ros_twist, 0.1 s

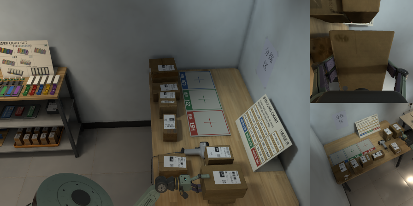R 773 -70 143, 77 -64 0, 0 -1 100, 108. Base. Camera 71 -435 1438, 49 54 -69, 74 -68 -1

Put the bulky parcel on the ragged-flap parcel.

twist: {linear: {x: 0.000, y: 0.000, z: 0.000}, angular: {x: 0.00, y: 0.00, z: 0.00}}
gripper: {position: 0.120}
cmd_vel: {linear: {x: 0.000, y: 0.000}, angular: {z: 0.00}}
